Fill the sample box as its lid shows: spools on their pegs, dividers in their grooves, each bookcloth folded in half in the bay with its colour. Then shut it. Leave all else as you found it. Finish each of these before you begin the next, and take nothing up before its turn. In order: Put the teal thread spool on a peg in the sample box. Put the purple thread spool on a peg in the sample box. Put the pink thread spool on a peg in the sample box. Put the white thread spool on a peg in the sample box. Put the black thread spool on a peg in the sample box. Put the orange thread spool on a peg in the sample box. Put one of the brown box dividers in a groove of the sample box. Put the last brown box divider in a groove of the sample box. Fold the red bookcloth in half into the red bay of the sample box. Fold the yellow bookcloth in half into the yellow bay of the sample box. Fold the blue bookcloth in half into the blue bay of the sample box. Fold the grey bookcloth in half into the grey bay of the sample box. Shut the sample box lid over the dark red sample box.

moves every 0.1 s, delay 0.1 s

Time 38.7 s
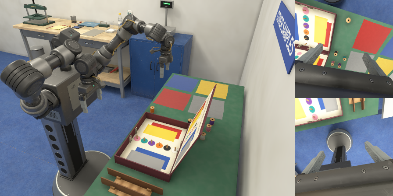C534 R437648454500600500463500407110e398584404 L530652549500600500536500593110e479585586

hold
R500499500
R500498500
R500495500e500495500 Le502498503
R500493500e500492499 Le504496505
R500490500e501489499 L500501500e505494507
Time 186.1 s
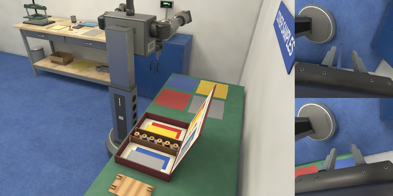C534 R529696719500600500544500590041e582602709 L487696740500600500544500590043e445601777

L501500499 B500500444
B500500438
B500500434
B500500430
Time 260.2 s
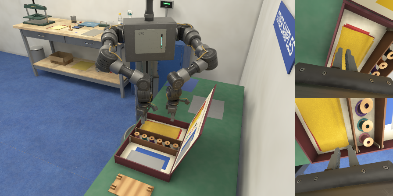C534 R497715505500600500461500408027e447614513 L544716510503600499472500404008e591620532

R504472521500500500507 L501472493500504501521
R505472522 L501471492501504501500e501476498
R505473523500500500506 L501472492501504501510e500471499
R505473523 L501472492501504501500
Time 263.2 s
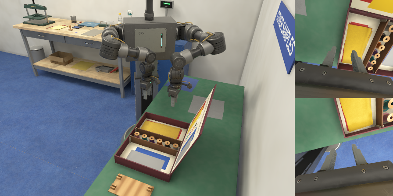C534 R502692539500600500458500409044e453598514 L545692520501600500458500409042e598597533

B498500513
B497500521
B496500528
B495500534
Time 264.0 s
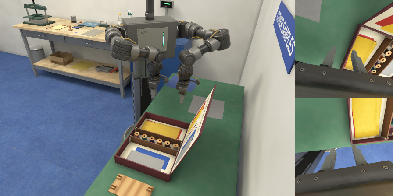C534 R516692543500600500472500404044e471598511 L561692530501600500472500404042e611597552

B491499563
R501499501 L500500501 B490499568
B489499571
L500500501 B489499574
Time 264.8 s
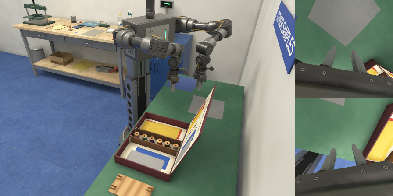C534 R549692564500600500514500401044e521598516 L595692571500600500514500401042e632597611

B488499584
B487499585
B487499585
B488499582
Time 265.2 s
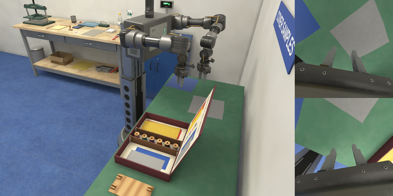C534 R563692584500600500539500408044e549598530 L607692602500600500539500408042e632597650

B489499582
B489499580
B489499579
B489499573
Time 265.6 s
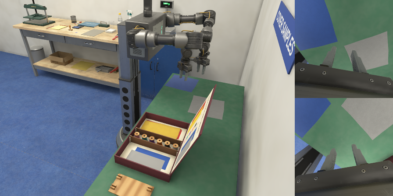C534 R572692605500600500560500420044e572598550 L610692633500600500561500421042e623597687

B489499571
B490499566
B491499563
B492499557
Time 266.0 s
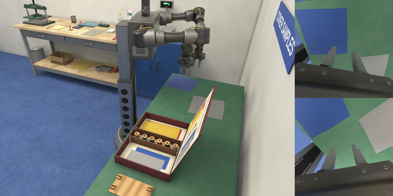C534 R575692625500600500576500435044e587598571 L606692661500600500576500435042e607597715

B493499551
R500500499 B494499546
B495499540
L500500499500501500500 B495499533
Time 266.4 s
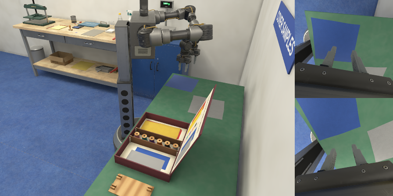C534 R575692640500600500585500448044e595598588 L600692680500600500586500449042e592597734

B496499526
L500500498 B497499520
B498500514
R500500499
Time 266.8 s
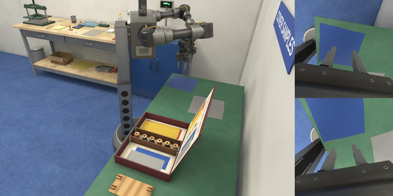C534 R574692647500600500589500455044e598598598 L595692690500600500589500455042e583597743

hold
hold
hold
R500500500
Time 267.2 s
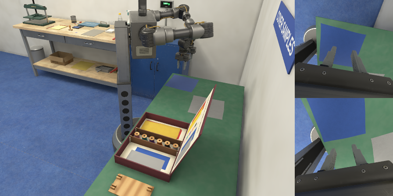C534 R574692648500600500590500456044e599598599 L595692690500600500590500456042e582597744

hold
hold
hold
R500504500 L500504500
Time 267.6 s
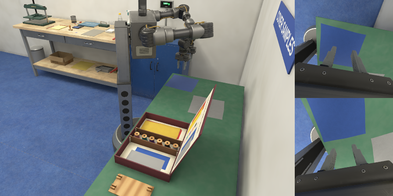C534 R574692648500600500590500456044e599598599 L595692691500600500590500456042e582597744

R499509500 L499509500
R499517501 L499518501
R499525501 L499525501
R499533501 L499532502
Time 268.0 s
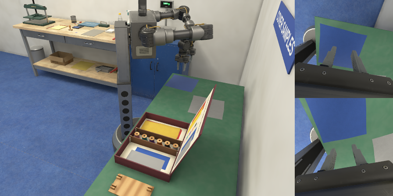C534 R574696648500600500590500456044e599601599 L594697691500600500590500456042e582600744

R499537501 L499536501500500500503
R499539502 L498539502
R499539501 L498539502
R498538501e496528505 L498538502e499526497
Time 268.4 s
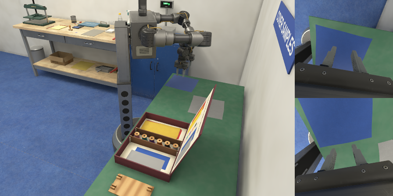C534 R573711649500600500590500456044e599613601 L594711691499600501590501456045e583610743

R498536501 L498536502500499499500e499523495
R499531501500499499500 L499531501
R499527500 L499526500
R499521501 L499521500
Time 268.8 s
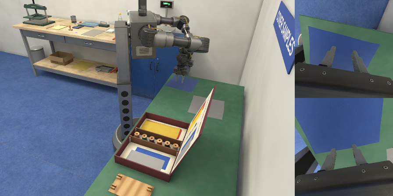C534 R573725649500600500590500457044e597624602 L593725692500600501590500457045e582620741

R500518500 L500518500
R500515500 L501516500
R500515500 L500515500
R500513500 L499513500
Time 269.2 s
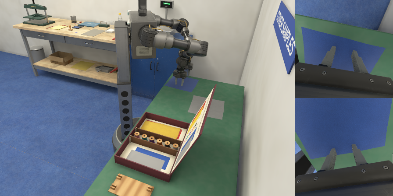C534 R573732649500600500590500457044e596631603 L593733692500600501590500457045e581626740

R500512500 L499511500
R500508500 L500508500
R499505500 L500505500
R499502500
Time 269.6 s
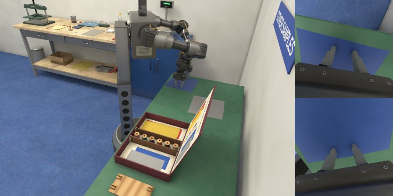C534 R573737649500600500590500457044e595634603 L593737692500600501590500457045e581630739

L500501500
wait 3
R500500500
R500501500 L500501500
R500502500 L500503500
R500503500
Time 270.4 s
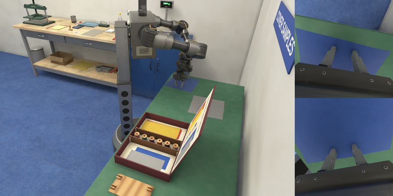C534 R573737649500600500590500457044e595635603 L593737692500600500590500457045e581630739

R500503500 L499503500
R500503500 L499503500
hold
R500503500
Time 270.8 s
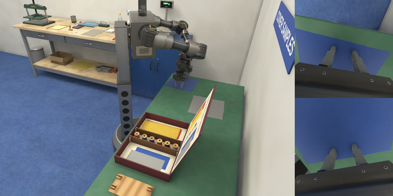C534 R573738649500600500590500457043e594636603 L593738692500600501590500457045e581631738

hold
hold
R500502500
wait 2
L499502500
R500502500500500500490 L499502500499500500490
R500502500500500500490 L500502500499500500490
R500502500500500500490 L499503500500500500490
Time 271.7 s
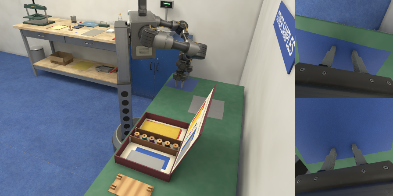C534 R573738649500600500590500457043e594636602 L593738692500600500590500457044e580631739

R500502500500500500490 L500503500500500500490
R501502499500500500490 L500502500500500500490
R501503499500500500490 L500502500500500500490
R501503500500500500490 L500503500500500500490
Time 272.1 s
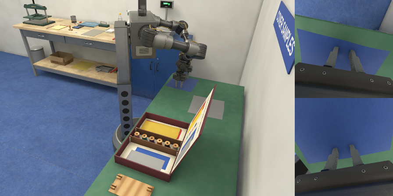C534 R573738649500600500590500457026e594636602 L593738692500600500590500457026e580631739

R500502500500500500490 L500503500500500500490
R500502500500500500490 L500503500500500500490
R501503499500500500492 L500502500500500500491
R501503499500500500493 L501502500500500500493
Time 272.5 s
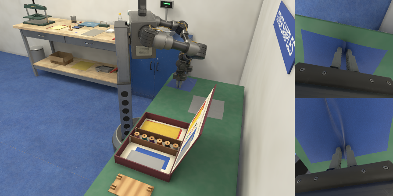C534 R573738649500600500590500457009e594636602 L593738692500600500590500457009e580631739

L501503500
R500502500
hold
R500503500500500501495
L501502500
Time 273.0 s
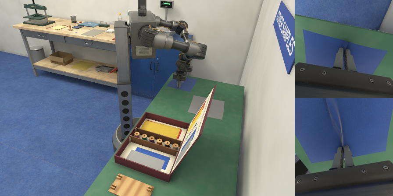C534 R573738649500600500590500457002e594636602 L593738692500600500590500457006e580631739

R500503500500500500500
hold
R500502500
L502503500
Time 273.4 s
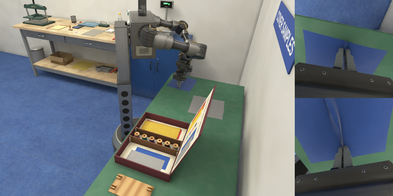C534 R573738649500600500590500457002e594636602 L593738692500600500590500457006e580631739

hold
R500503500
L502502500
hold
hold
L501503500
hold
hold
R500502500
L501502500
R500503500
hold
L501503500
hold
R500502500
hold
R500503500
L501502500
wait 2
L502503500
R500502500
hold
R500503500
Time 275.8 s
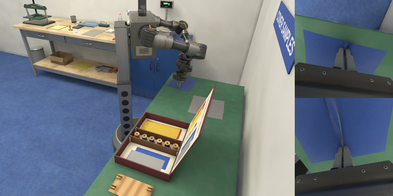C534 R573738649500600500590500457002e594636602 L593738692500600500590500457006e580631739

L501502500
hold
hold
L502503500
hold
R500502500
hold
R500503500 L502502500
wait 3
L501501500
hold
hold
L502501500500500500495
hold
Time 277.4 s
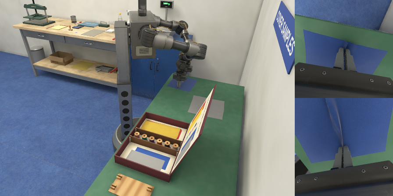C534 R573738649500600500590500457002e594636602 L593738692500600500590500457005e580631739

hold
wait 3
R500501500 L500499500
R500499500 L500497500
R500494500 L500493500
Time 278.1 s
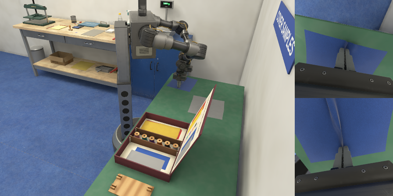C534 R573738649500600500590500457002e594636602 L593738692500600500590500457002e580631739

R500489500 L500489500
R500483500 L500484500
R500481500 L500480499
R500479500 L500479500
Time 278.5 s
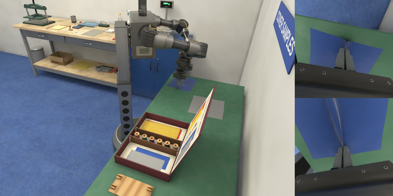C534 R573733649500600500590500457002e595633602 L593733692500600500590500457002e581628740

R500479500 L499479500
R500478500 L500478500
R500478500 L500478499
R500478499499500501500e503482502 L500478500
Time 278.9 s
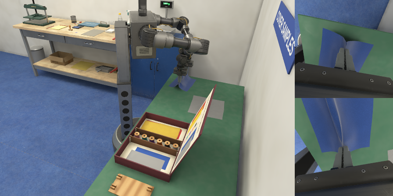C534 R573724649500600500590500457002e597627601 L593724692500600500590500457002e582622742

R500479500e503481502 L499479500
R500479500e503480501 L500479500
R500480500 L500480500
R500480500 L500480500
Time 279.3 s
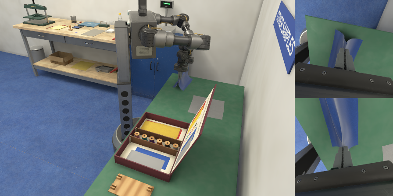C534 R573716649500600500590500457002e598620602 L593715692500600500590500457002e582616743

R500481500 L499481500e500483503
R501480501 L500480500
R502480501500499500500 L501479501
R504478501 L503478501500499500500
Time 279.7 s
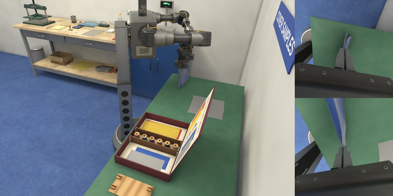C534 R573708649500600500590500457002e599613601 L593707692500600500590500457002e582610744

R506477501500499500500 L504478502
R508477502500499500500 L505477503500499500500
R509477503500498500500e499473500 L507476504500498500500
R511478503500498500500e498468501 L508478505
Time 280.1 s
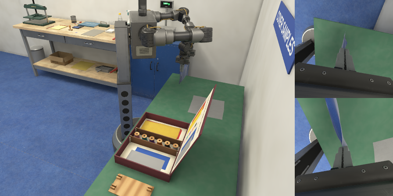C534 R576699650499600500591500458002e599606600 L595698693500600500591500458002e582604746

R512480504500497500500e498471500 L509481506500498500500
R512485504 L508485505500498500500
R510490503500498500500 L508489504500497500500
R508494502 L506494503
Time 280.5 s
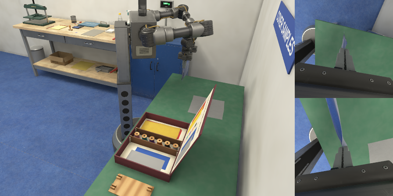C534 R580691652500600500592500461002e598595600 L598691695500600500592500461002e581598748

R506497501 L504497502
R503499501500499500500 L502499502
hold
hold
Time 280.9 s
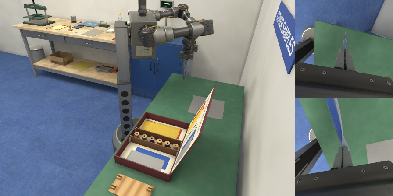C534 R583690652499600500593500463002e598594600 L600690696500600500593500462002e580597748

R500500500
hold
hold
hold
hold
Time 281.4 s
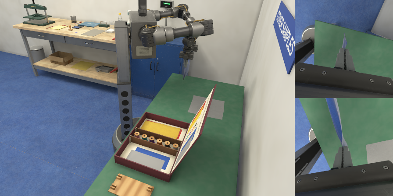C534 R583690652499600500593500463002e598594600 L600690696500600500593500462002e580597748

hold
B500500499
B500500495
B500500488
B500500480
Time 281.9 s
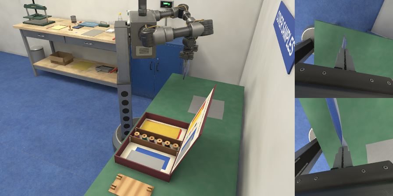C534 R583690651499600500593500462002e598594600 L600690695500600500592500461002e581597748

B500500473
R500500498 L500500498 B500500467
B500500462
B500500456
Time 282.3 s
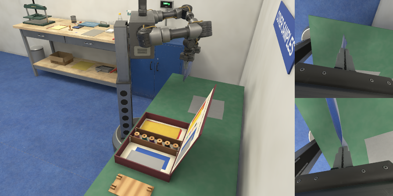C534 R582690642499600500589500454002e594594591 L604690684500600500589500454002e588597740

B500500449
L500500499 B500500444
B500500440
B500500434
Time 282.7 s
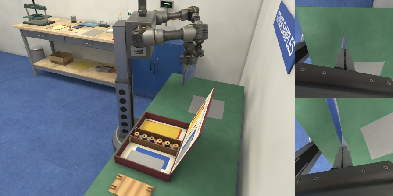C534 R580690627499600500581500441002e584594575 L608690665500600500580500440002e600597723

R499500499 L499499499 B500500431
R499500499500501500500 B500500427
B500500424
B500500420
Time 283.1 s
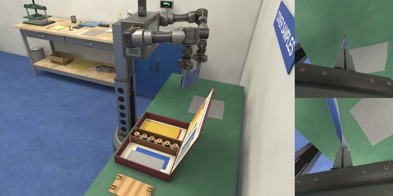C534 R572690606499600500566500425002e566594555 L607690637500600500566500425002e612597697

B500500418
B500500417
B500500416
L499500500 B500500415
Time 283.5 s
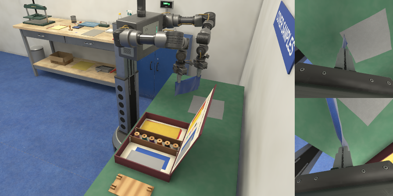C534 R558690585499600500545501411002e540594537 L600690606500600500545500411002e619597663

B500500416
B500500416
B500500415
B500500417
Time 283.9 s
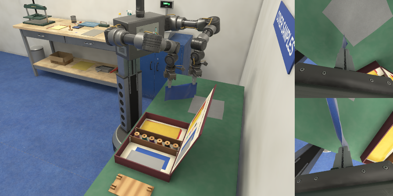C534 R539690567499600500521501402002e509594526 L585690578500600500521500402002e618597628

B500500420
B500500423
B500500426
B500500430
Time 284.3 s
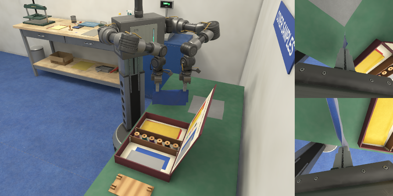C534 R517690556500600501497501400002e478594523 L564690555500600500497500400002e608597595

B500500434
L501500501 B500500438
B500500444
B500500449
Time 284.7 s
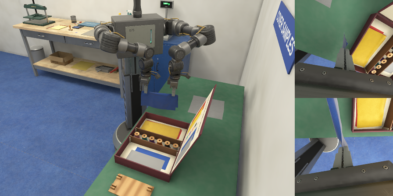C534 R498690550500600501478501402002e452594526 L544690540500600500478500402002e594597571

B500500454
B500500460
R501500500 B500500467
L501499500 B500500473
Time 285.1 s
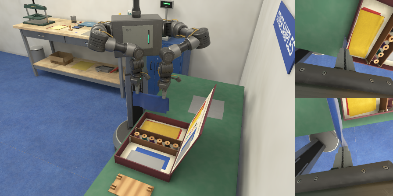C534 R485690549500600501465501406002e434594531 L529690533500600500465500406002e582597556

B500500479
R501499501 B500500486
R501499501500499500500 L501500501 B500500494
B503500499
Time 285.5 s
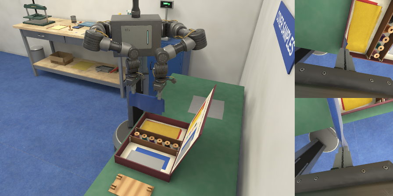C534 R479690549500600501460501408002e427594534 L522690531500600500460500408002e575597549

R501500500 B512500500
B523500500
B534500500
B544500500
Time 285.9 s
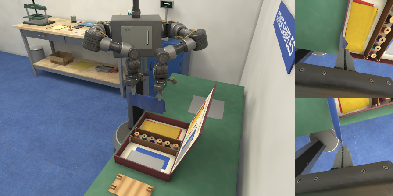C534 R480690543500600500461500408002e427594530 L523689525500600499460499408002e576597544

B552500500
B558500500
B562500500
B564500500
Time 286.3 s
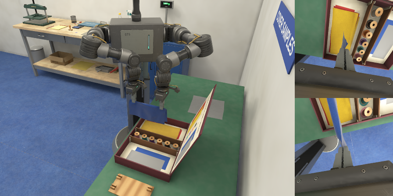C534 R482690520500600501461500408002e429594508 L525690501500600500460500408002e577597523

B564500500
B561500500
B557500500
B549500500
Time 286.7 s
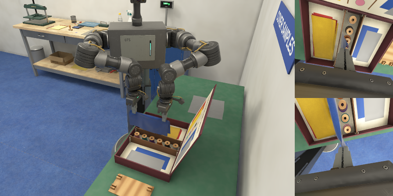C534 R484690492500600501461501408002e431594481 L527690473500600500460500408002e580597495

B540500500
B531500500
B521500500
hold
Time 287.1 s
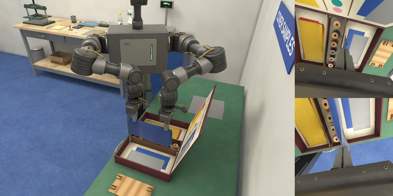C534 R485690475500600501461501408002e433594463 L529690457500600500460500408002e581597477

hold
hold
hold
hold
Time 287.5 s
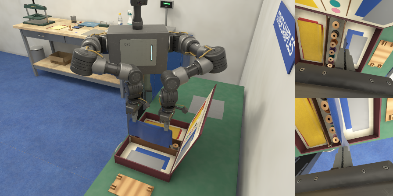C534 R485690476500600500461500408002e433594461 L529689457500600500460500408002e581597475

hold
hold
hold
hold
